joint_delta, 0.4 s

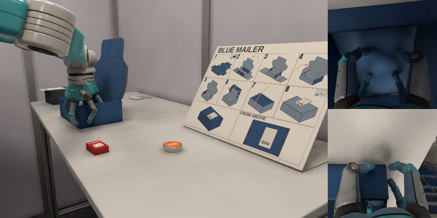R joints 68 29 -77 89 -105 75 113, 441 -59 30, 0 11 -99, -76 64 7, 43, tips 0 -31 122, 27 0 121, 0 26 121, -30 0 122. L joints 75 24 -84 66 -97 73 103, 513 91 15, 0 0 -100, 71 70 0, 75, tips 0 44 123, 45 0 123, 0 -44 123, -44 0 123. Torso joints 521. Base. Camera 247 -930 244, 50 84 -21, 85 -52 -2

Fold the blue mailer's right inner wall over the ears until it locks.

R505501495498501511499475t500512497i485500496m500486496r518500495 L494493492492492495502498t500500500i498500501m500503501r498500501 B500500500
